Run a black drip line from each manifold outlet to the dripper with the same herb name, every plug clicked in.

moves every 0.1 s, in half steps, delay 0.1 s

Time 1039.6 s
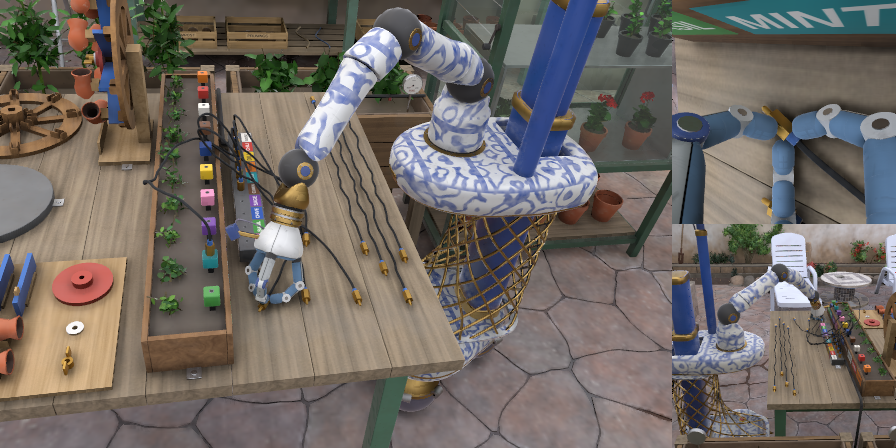C539 R487698434483581444523558578013t500485633i513508633m488506633e540601521

Rt500505498i496498497m503499497
Ri494497497m504498496
Ri494496496m505497496
R501502502t500503499i493496495m506497495
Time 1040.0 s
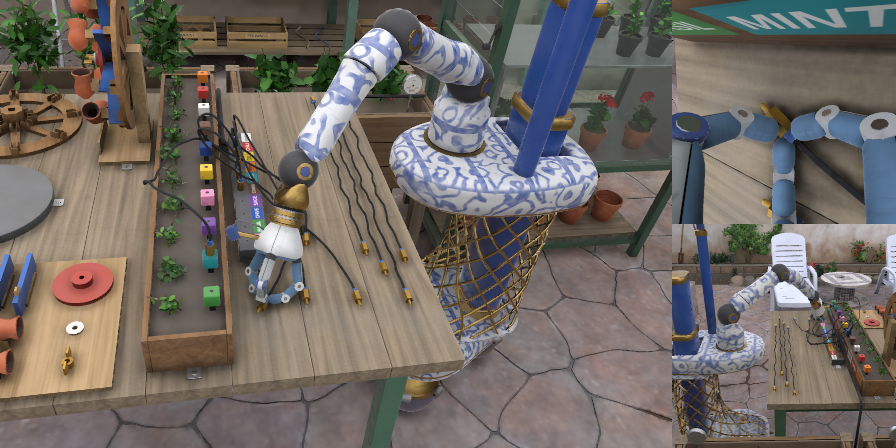C539 R487698434483581444523558578011t500487631i513508633m489506632e540601520

Ri492495494m507496495
R500504500t500504499m507497495
Ri491495494m508496495
R500498500i490495493
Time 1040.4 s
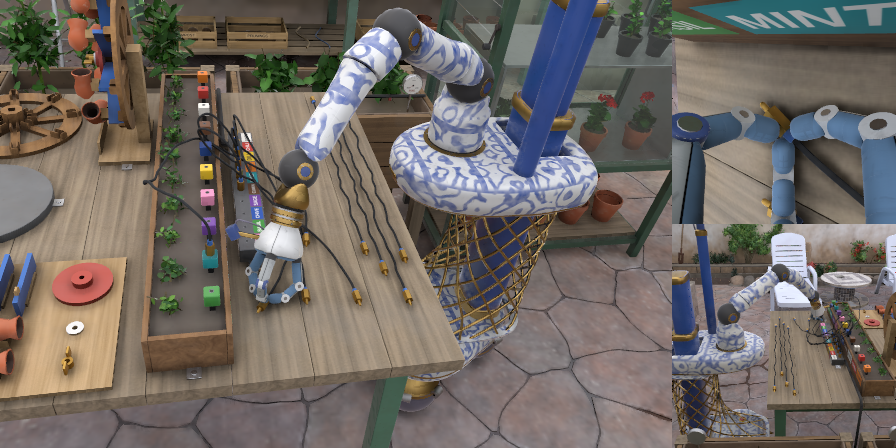C539 R487698434483581444523558578010t500487631i512507633m489506632e540601521

R500490500t500505498m509496494
R500480500i489495491m510496493
R500474500i488495491m510496493
R499466498509500496500m511497493
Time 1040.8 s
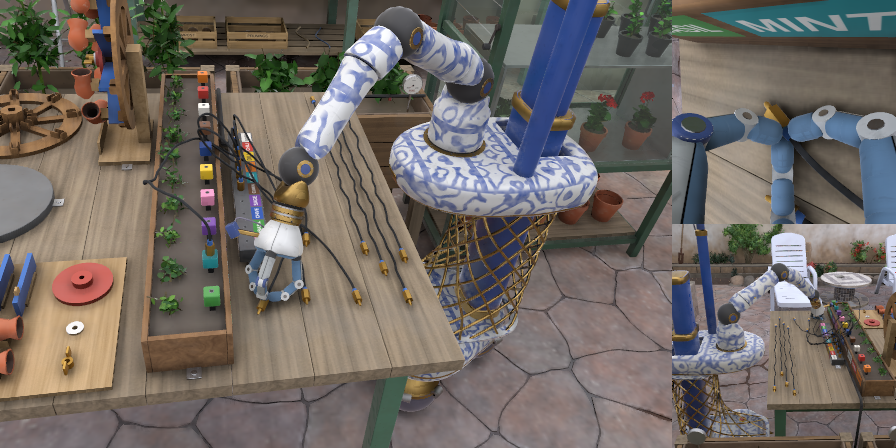C539 R487696434483581444523558578007t500490630i511506632m490504632e541600521

R498458497526500491500t500505498i490495494m510496493e534504462
R501452494536500488500
R499452496537500490500m511496493
R500466497527500492500t500504498i489495493
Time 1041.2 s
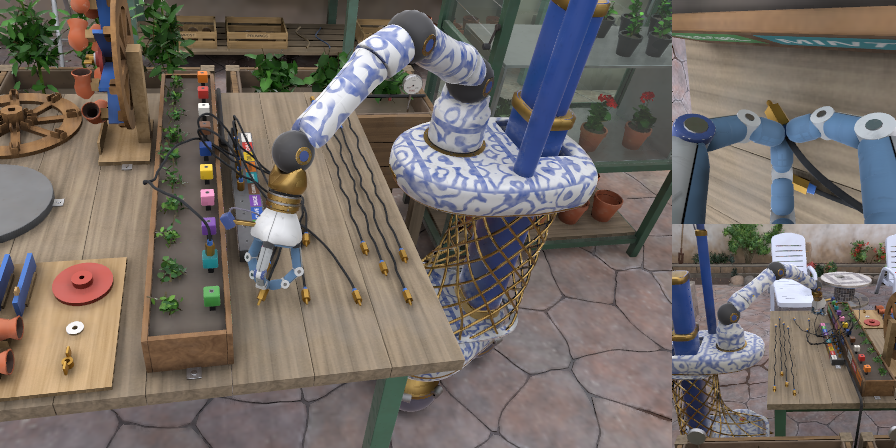C539 R487688434488590458526544586004t500492630i510505632m490504632e546601514

R500486500i489495492m512495492
Rt500504498
hold
hold
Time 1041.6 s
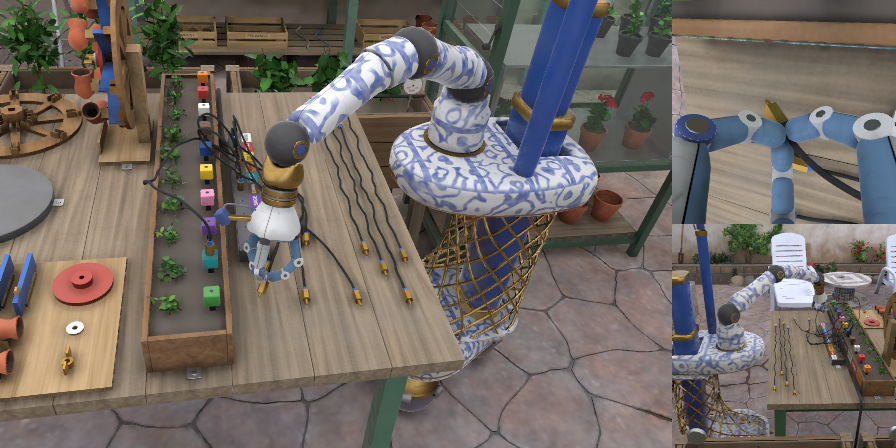C539 R487684434491595469527532591004t500492629i510505632m490504633e547606511

hold
R502512503494500502500
R503526508486500505500
R503530510480500507500
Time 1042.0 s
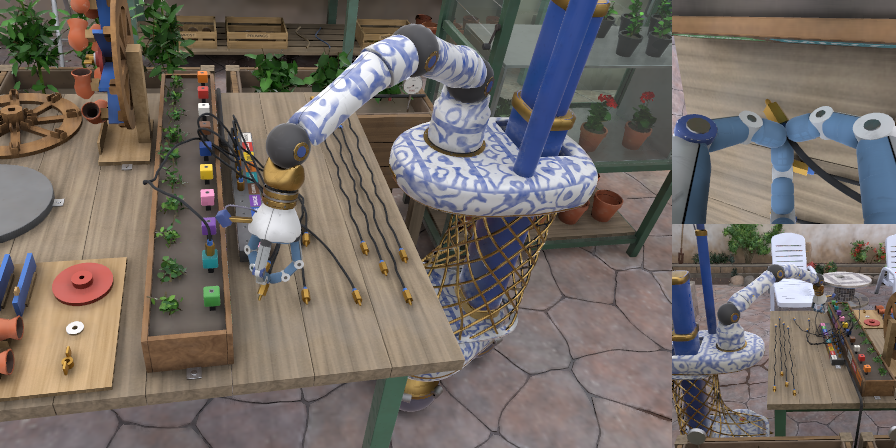C539 R488686434490593466527536589003t500493629i510505632m490504633e547605511

R504532512479500506500
R502532513482500506500
R504532512482500506500
R506532511482500506500
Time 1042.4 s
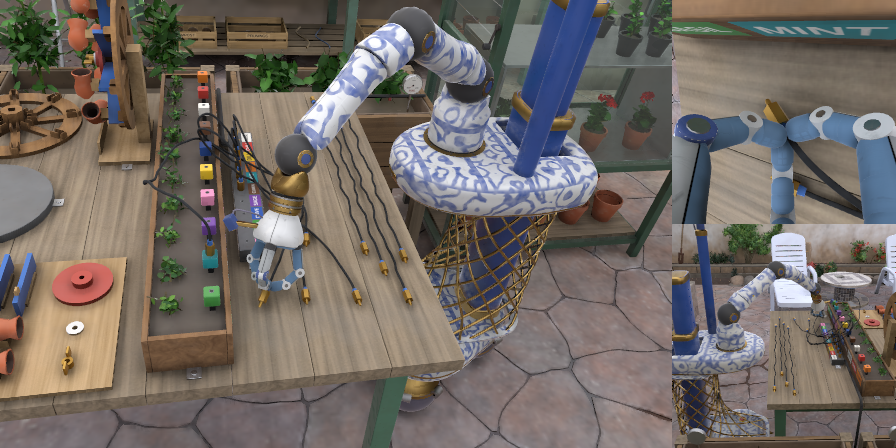C539 R488693436486587453525549583003t500493629i510505632m490504633e546599517

R503528510482500506500
R502516506
hold
hold
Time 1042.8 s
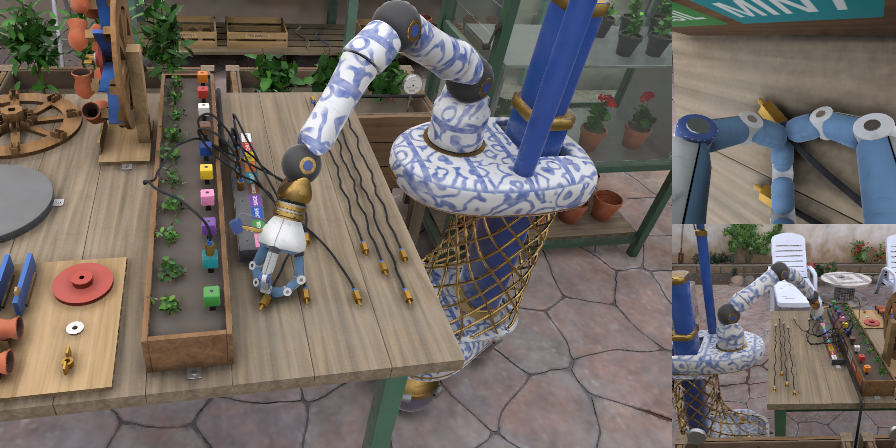C539 R489698437483581444523558578003t500493629i510505632m491504633e540598523

hold
R498500501
hold
Ri489494492
Rt500501500i491495493m510496492
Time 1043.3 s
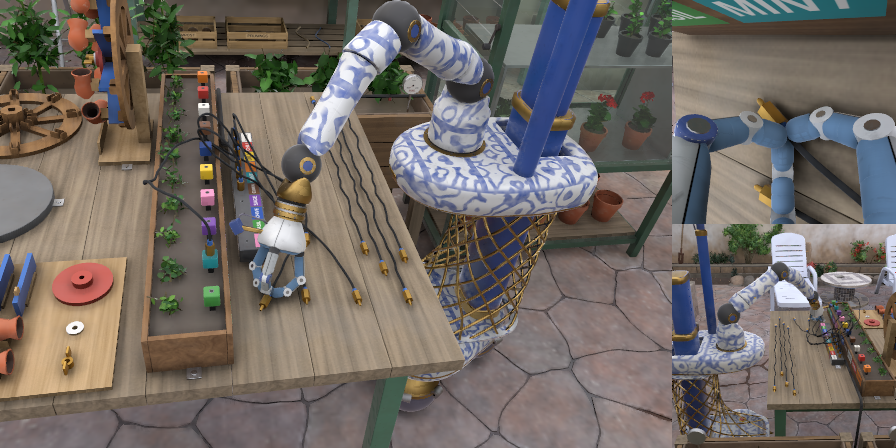C539 R489698437483581444523558578003t500493629i510505632m491504633e539599523

Rt500495502i498500497m502500496
Rt500488504i506504499m494505499
Rt500486504i509506500m491507500
Ri509506501m491506501
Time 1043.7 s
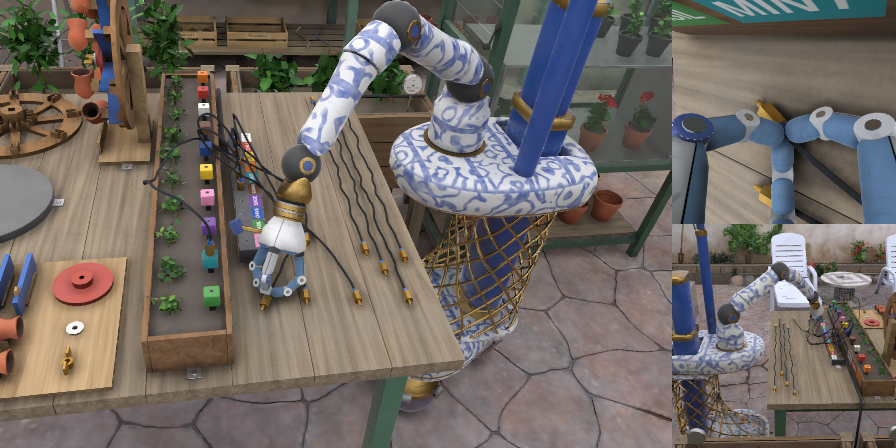C539 R489698437483581444523558578007t500488630i510506631m490505631e539599523

Ri505503501m495503501
hold
hold
hold
hold
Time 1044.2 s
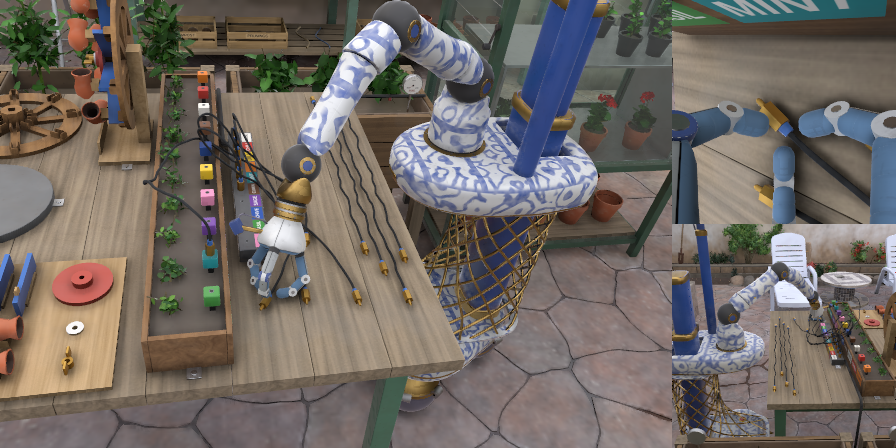C539 R489698437483581444523558578027t500478633i518511632m482511632e540599523

R500494500498500501500
R500488500
R498484501
R498484501
R498488501
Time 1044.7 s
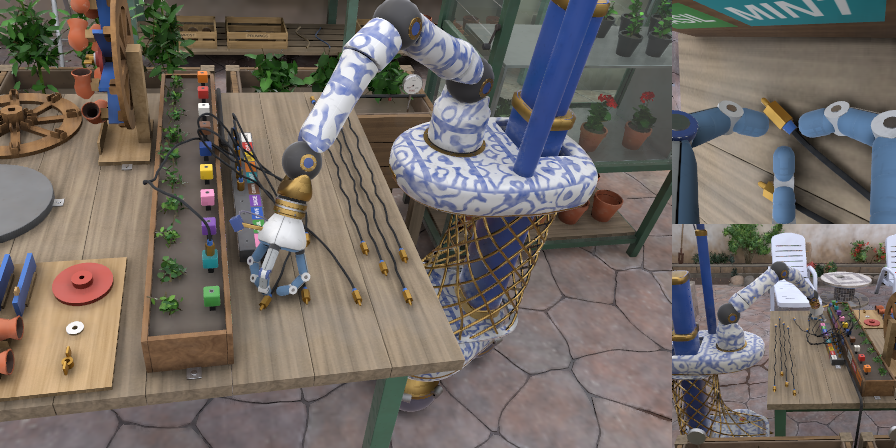C539 R488696437483581444523559578027t500478633i518511632m482511632e540597524

R498494501499500498500
R500498500
hold
hold
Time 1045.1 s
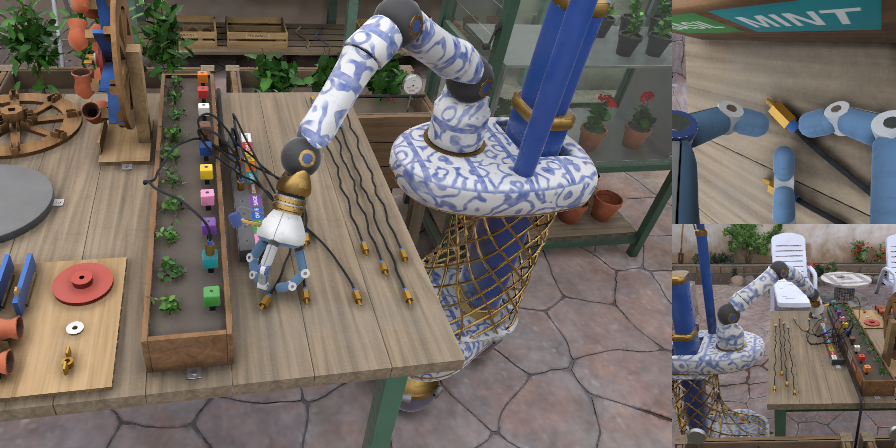C539 R488694437483581443524559577027t500478633i518511632m482511632e540597525

R499506496500502500500
R500514487501506502500
R501520484
R500520487
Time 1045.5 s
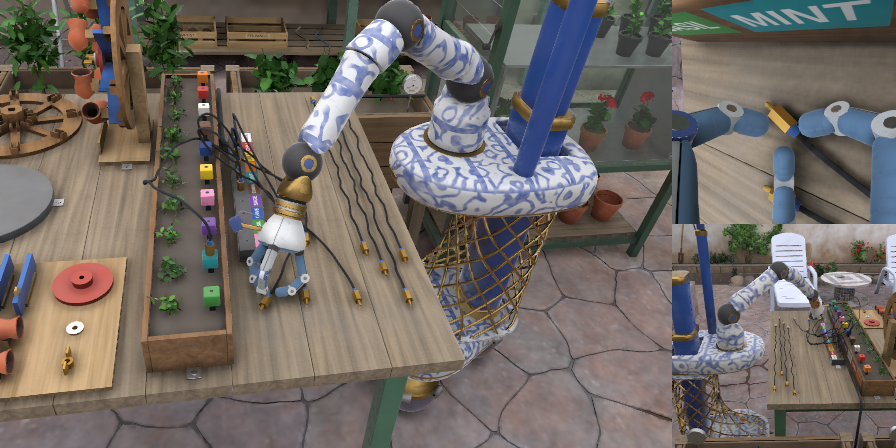C539 R488696435482581444525559577027t500478633i518511632m482511632e541598523

R496514495500502500500
hold
hold
Rt500504500i497499500m503499500
R502502499t500506500i496498500m504499500
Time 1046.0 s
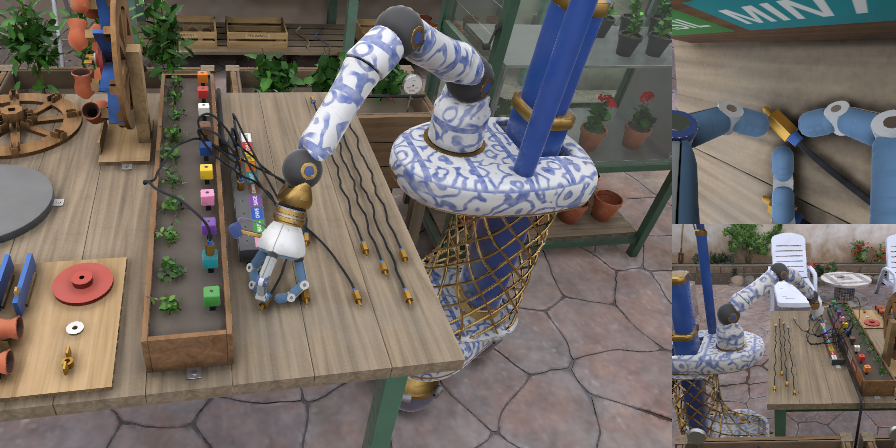C539 R488698434481581445526558577027t500478633i519510632m481510632e541600521

hold
Rt500504500i496498500m504499500
Rt500504500i496498500m504499500
R498502501t500504500i496498500m504499500
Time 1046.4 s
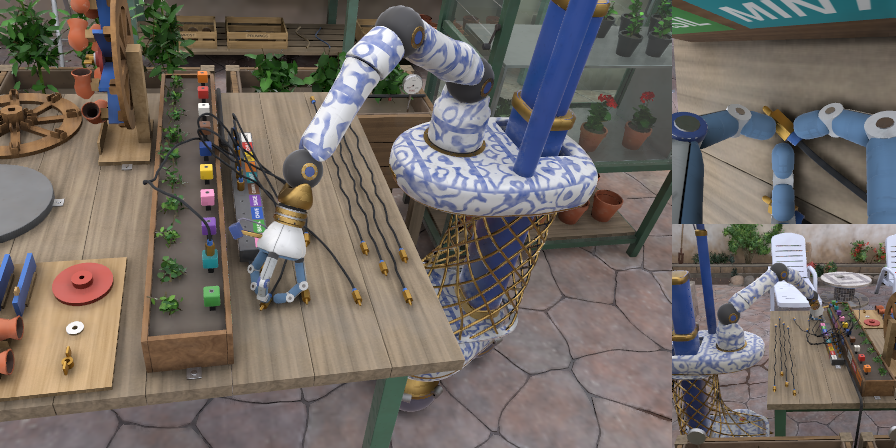C539 R488698434481581445526558577017t500485633i515508632m485508632e541600521

R500504500t500499500i500501500m504498501
R500502500t500500499i498499499m501499499
R500496500t500503498i495497497m504498497
R500486500
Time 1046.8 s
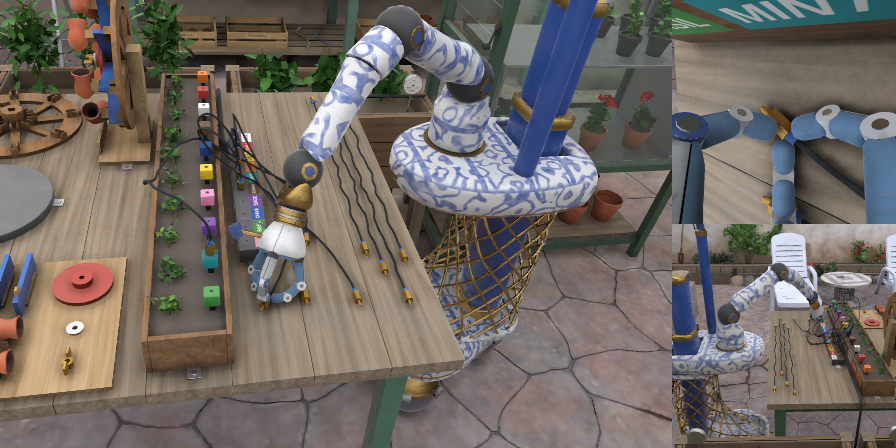C539 R488698434481581445526559577013t500485632i513508633m488506633e541600521

R500478500m504498497
R500472500502500499500t500503499i495498497m505498497
R500464497514500495500i494497496m506497496
R499456496530498490500t500503498m507497495
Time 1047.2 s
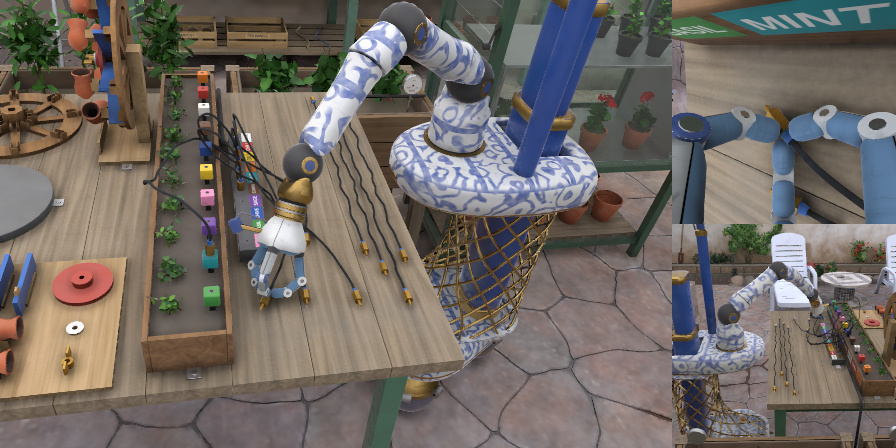C539 R488694434481581445526558577010t500488631i512506632m488506632e543598521

R500452493536500488500t500503498i492497495m508496495
R499454496534500489500t500504498i492496494m508496494
R500470500522500493500i491496494m509496494
Rt500504498m510495493
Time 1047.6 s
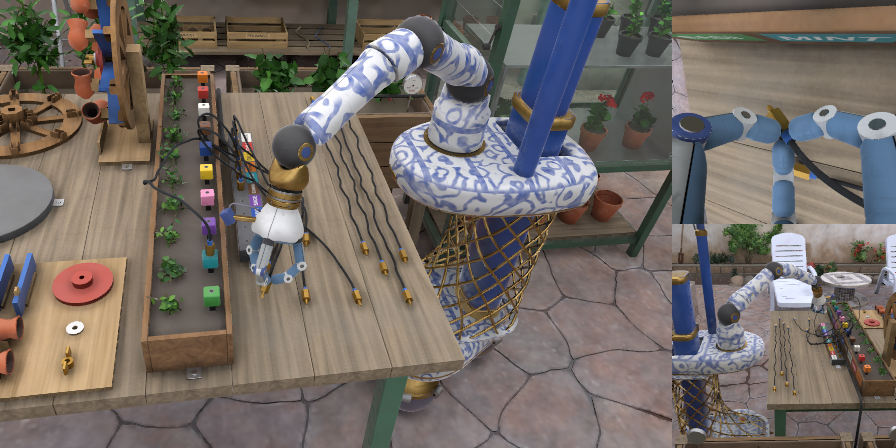C539 R488685434488593465529537588010t500488631i512506632m488506632e550602511

R500498500t500505497i489495493m510495492
hold
hold
Ri489496492m511495492
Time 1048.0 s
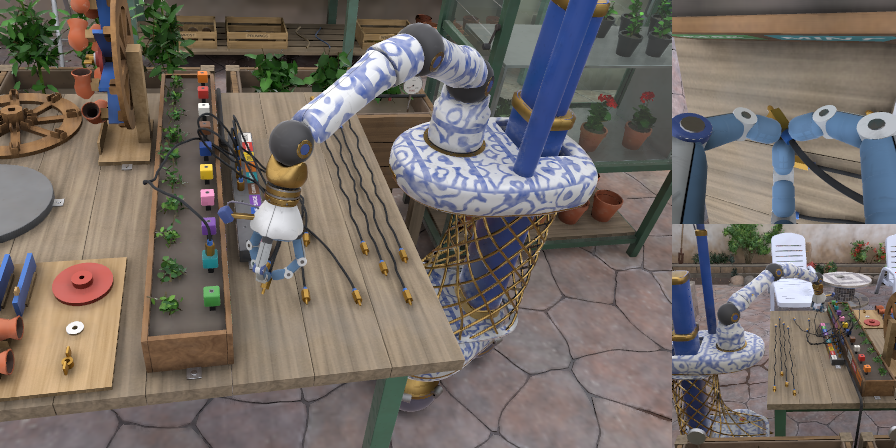C539 R488684434489594469530533590009t500489631i512506632m488506632e550604510

hold
R509490516502490503500
R526474541506472508500
R541456564508452514500t500503498
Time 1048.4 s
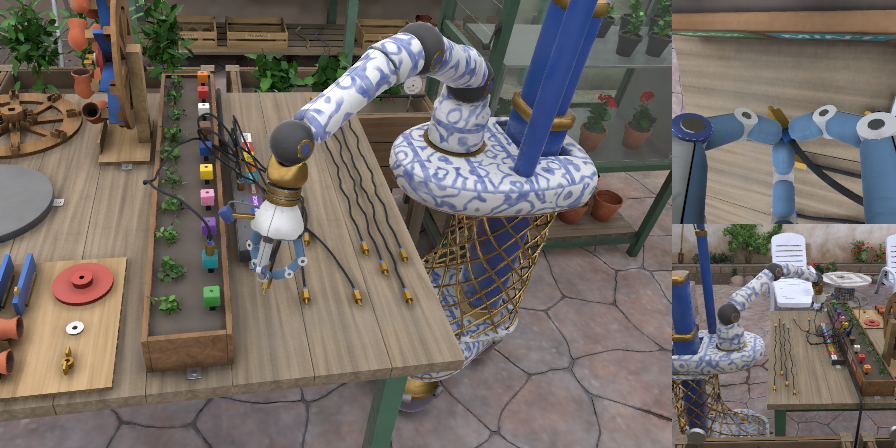C539 R489683435489595469527533591009t500489631i512506633m488506632e550602511

R551446582509440518500
R558442591510434520500
R562440593512432519500
R560440593513430518500
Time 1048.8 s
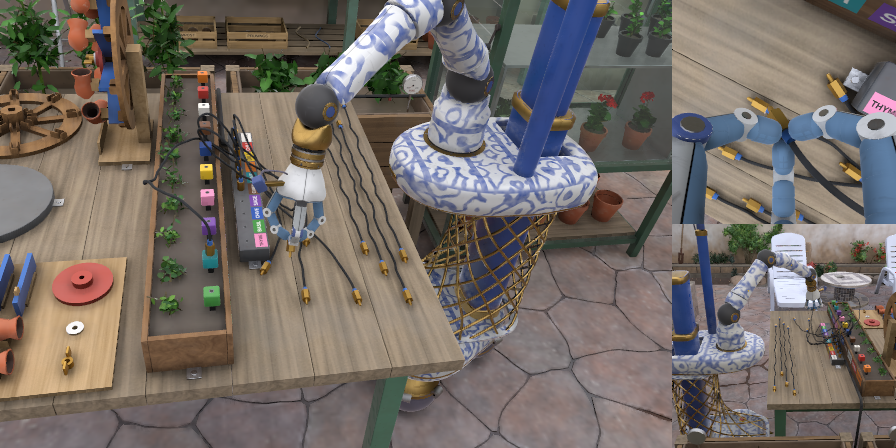C539 R499673452489595470483528594009t500489631i512506633m488506632e558581525

R558440594513430520500
R550444600513428520500
R539450608513426520500t500503499i488496491m511495491
R521460614514426519500
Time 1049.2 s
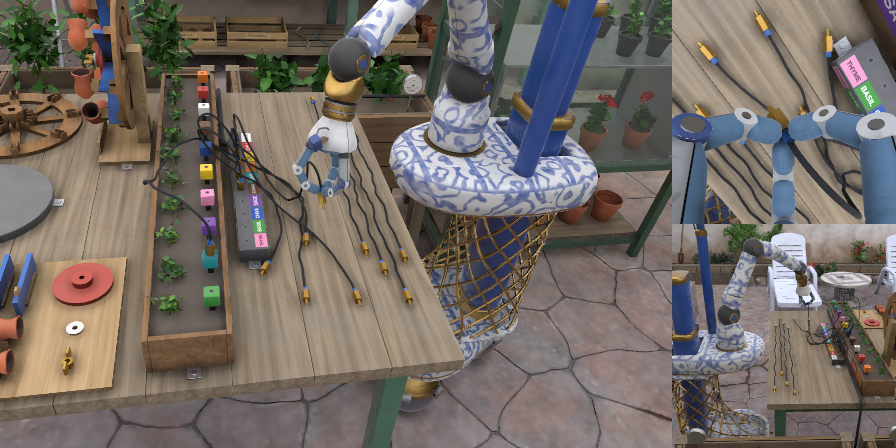C539 R511660473489595471433514573009t500489631i512506632m488506632e569566544

R504470619514426519500
R490478623513428518500
R480484623512428516500
R477488622513428518500
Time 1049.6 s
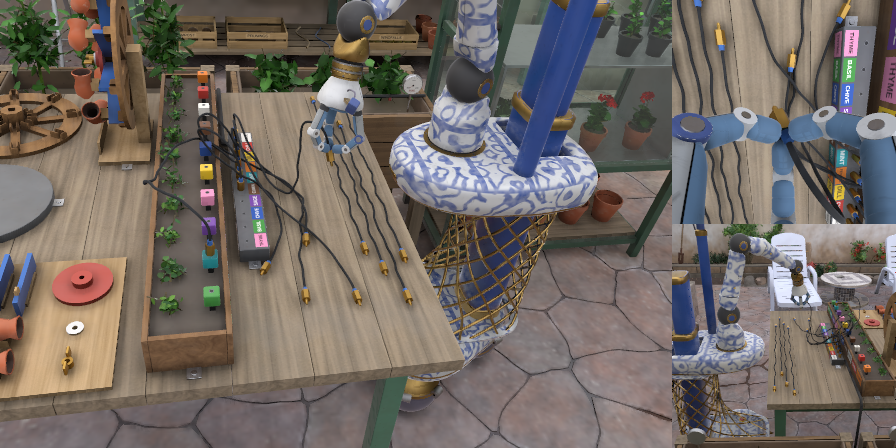C539 R513653499489596473404497527009t500489631i511506632m488506632e579560560

R477488622512430519500
R476486625510430517500
R476486625512428516500
R475488624513428518500
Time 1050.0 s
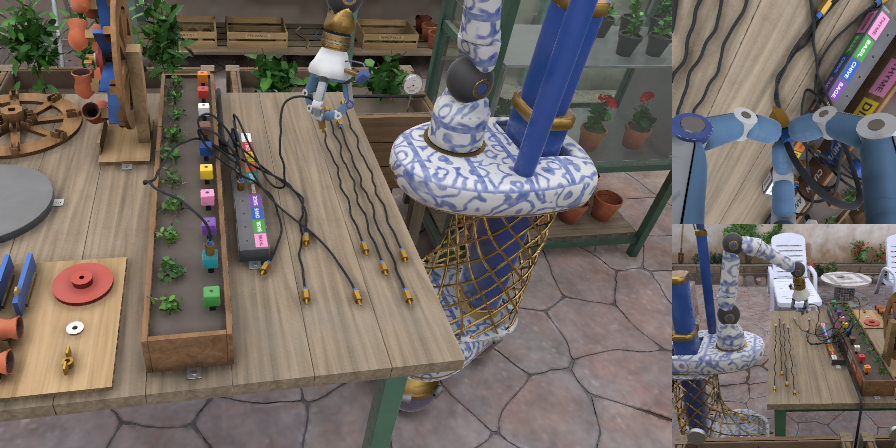C539 R507651526490596474405483473009t500489631i511506632m488506632e584559567

R475488624513430518500
R470488623512432516500
R463488620512436513500t500503499i488496491m512496491
R448488611513446510500
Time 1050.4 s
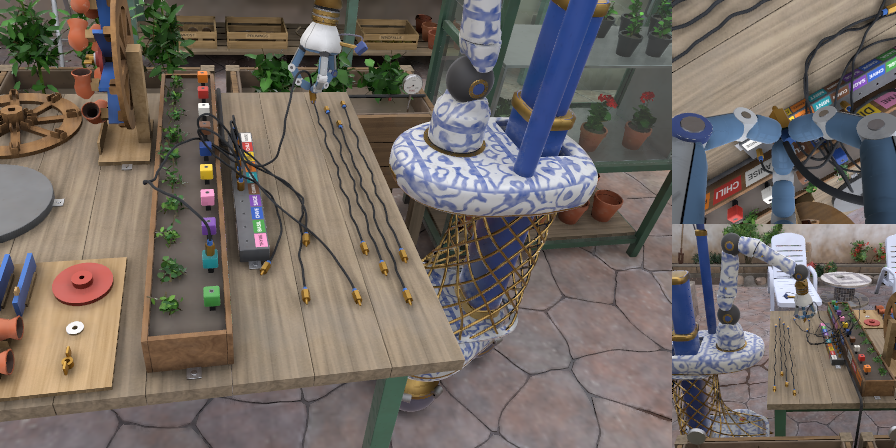C539 R501648552490597476435475428009t500489631i511506632m488506632e583559570

R430490600513460508500
R408494581514476502500t500506497i491496493
R390498557514488499500i492496495m508496495
R380504537514496499500t500510493i493494495m507495496
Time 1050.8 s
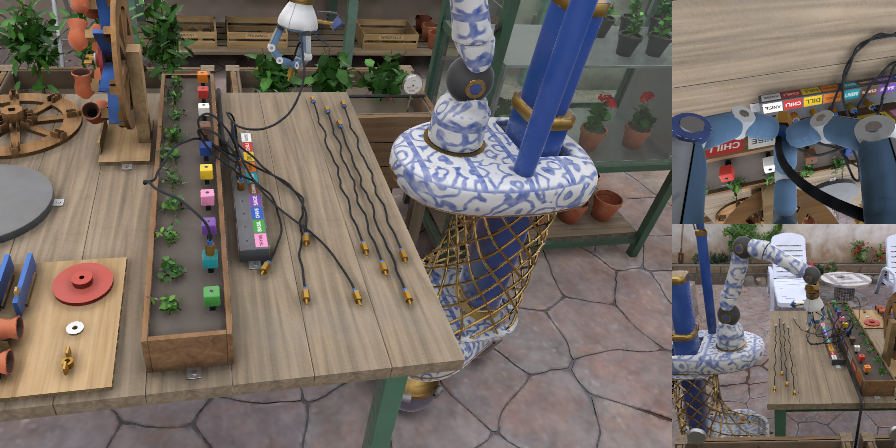C539 R486646574493598481462480410006t500487634i508506630m492506629e568562571

R377510520514498499500
R377518502512498499500
R380524490512498499500
R396530478510500500500
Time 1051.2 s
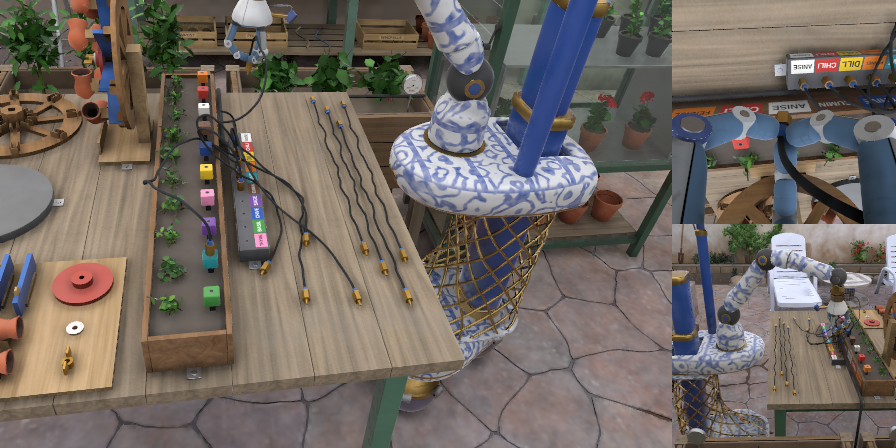C539 R460648579495599490465489407006t500487634i508506630m492506629e542576570

R418538464508500501500
R440540457507500502500
R458538457506500501500
R476528468
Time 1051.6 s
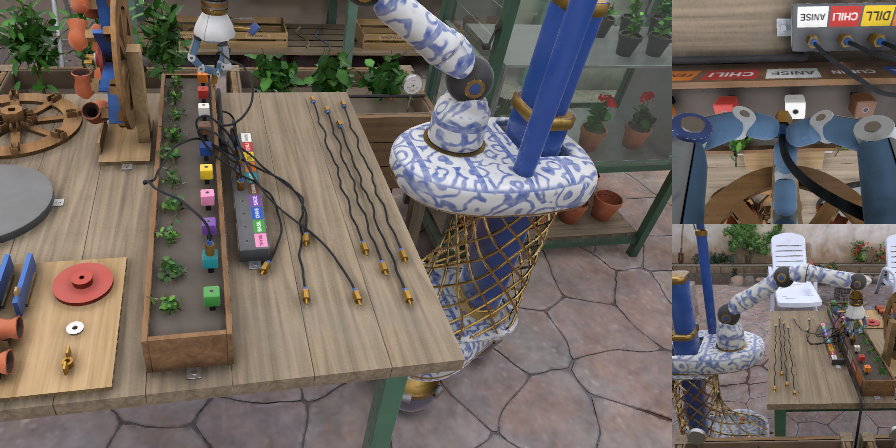C539 R442655572497600497466496406006t500487634i508506630m492506630e525594567

R489512486
hold
hold
hold
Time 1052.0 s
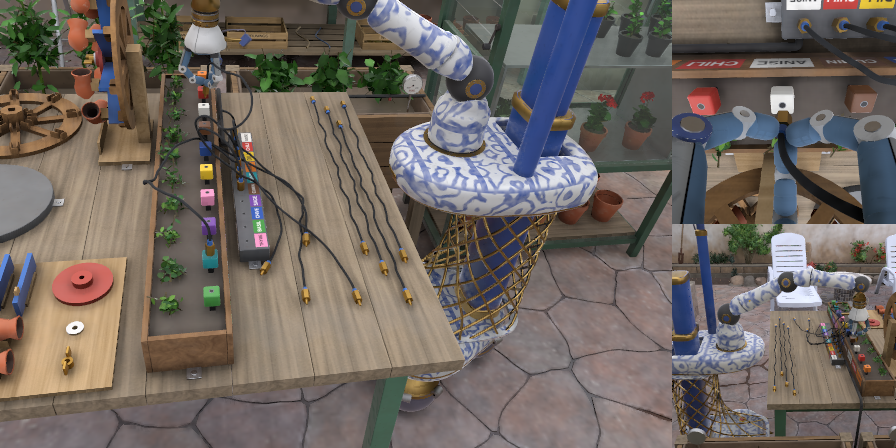C539 R439659568497600498466497406006t500487634i508506630m492506630e522599566

R497514500497498502500
R494526502494498505500
R497518502
hold
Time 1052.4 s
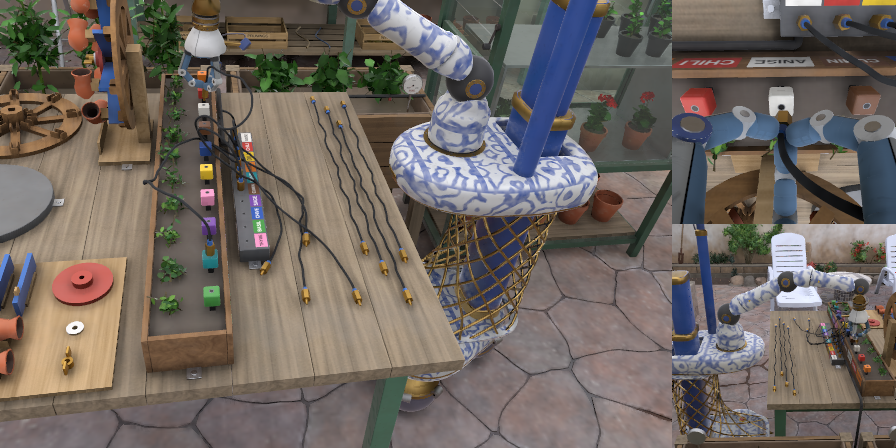C539 R438662568495600496467495406006t500487634i508506630m492506630e522599566

R500498500
hold
hold
hold
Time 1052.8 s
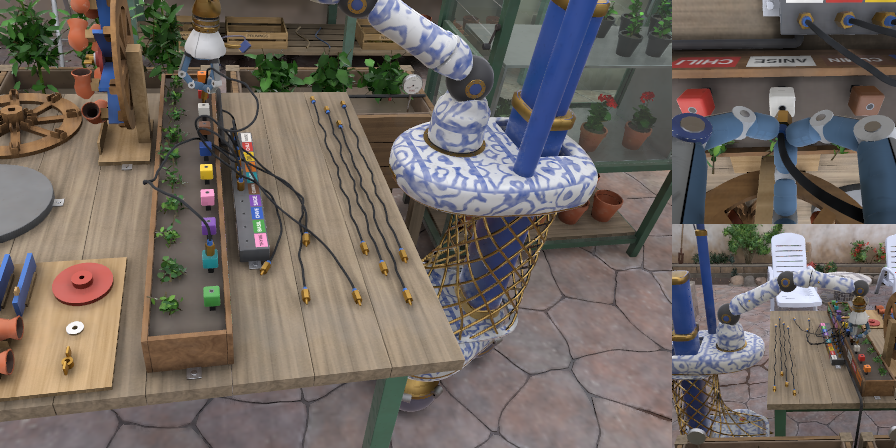C539 R438663568494600496467494406006t500487634i508506630m492506630e523598566

hold
hold
R501502502497500500500
R500504503492500499500
R498506504490500497500
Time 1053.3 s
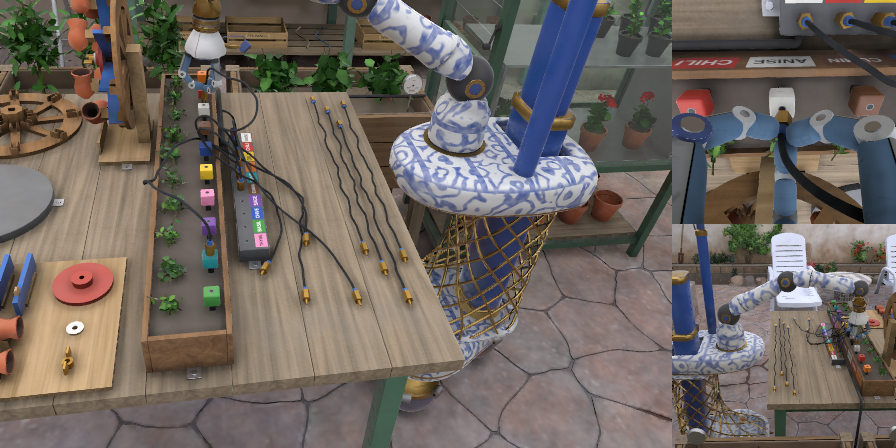C539 R438663568495600494467492406006t500487634i508506630m492506630e523598567

R498506501
R500506500
R500506500
R500506500
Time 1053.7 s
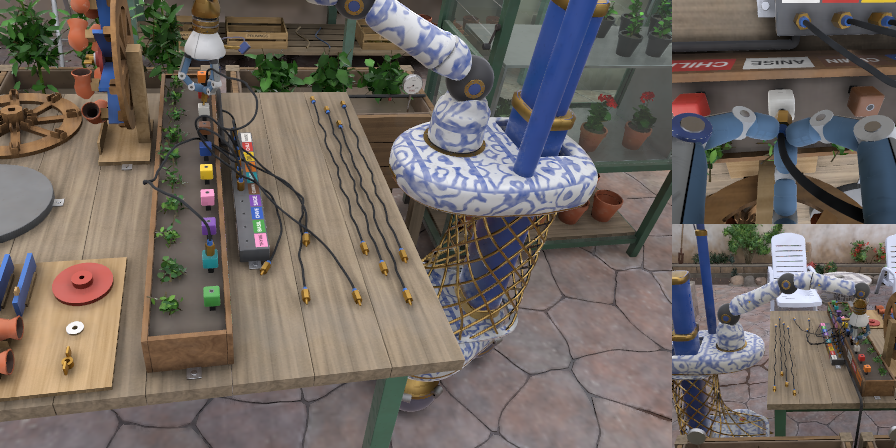C539 R438664568496599491467490406006t500487634i508506630m492506630e521600569

R500506500
R500506500
R500508500
R499500498
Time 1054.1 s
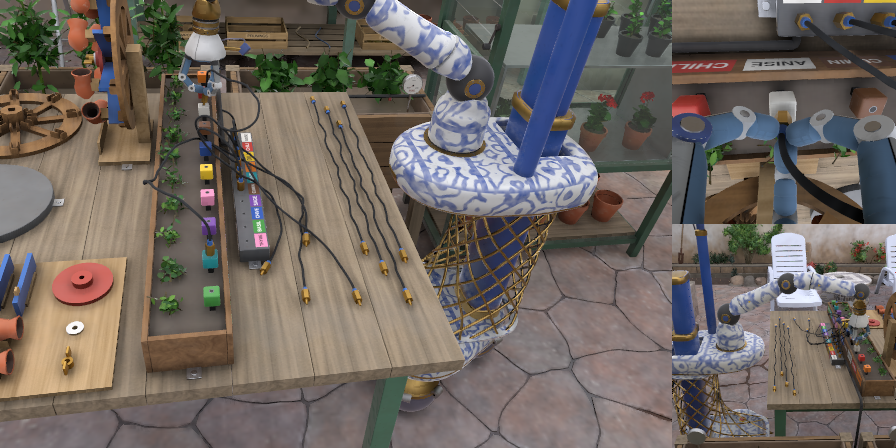C539 R438665569496599491467490406006t500487634i508506630m492506630e521600569

R499498498
hold
hold
hold
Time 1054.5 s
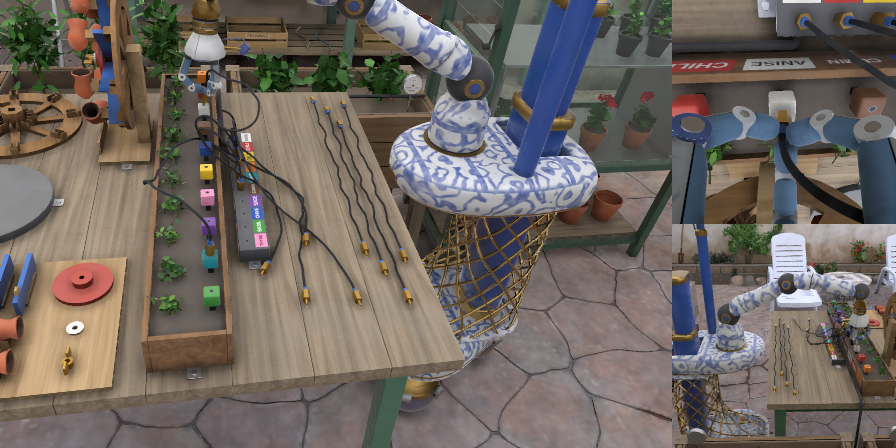C539 R438665568496599491467490406006t500487634i508506631m492506630e521600569

hold
R499500498
R496500498
R495500496
R495502496
hold
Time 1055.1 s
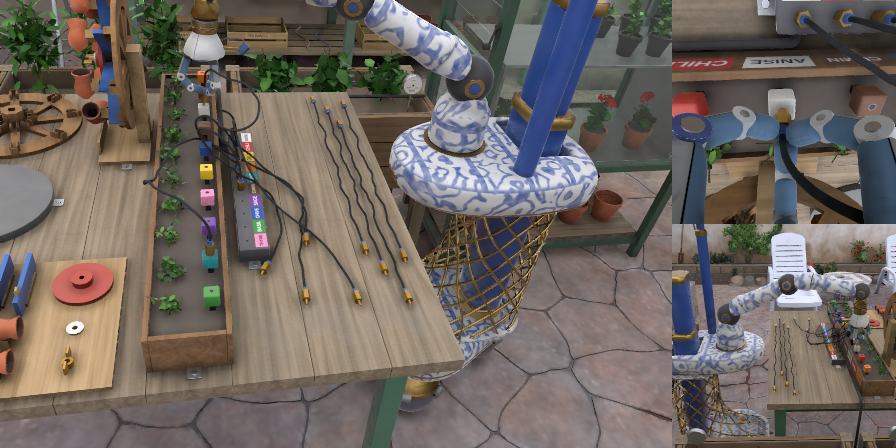C539 R437665568496599491467490406006t500487634i508506631m492506630e521601569

hold
R499510498t500513491i489492491m511492491
R499516498t500520484i481487481m519487481
R499520498t500525477i475483471m526483471
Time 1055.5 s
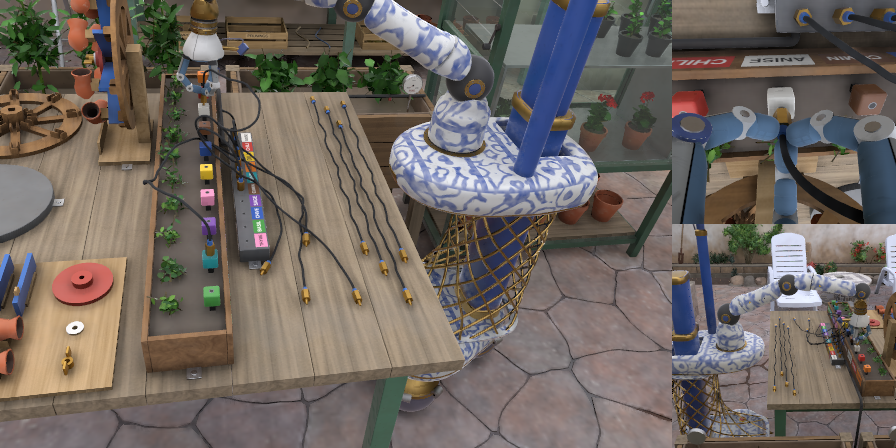C539 R437665568496599491467490406006t500487634i508507631m492506630e521602569

R497524500t500526476i474483470m526483470
R499530498
R498536497
R496540495
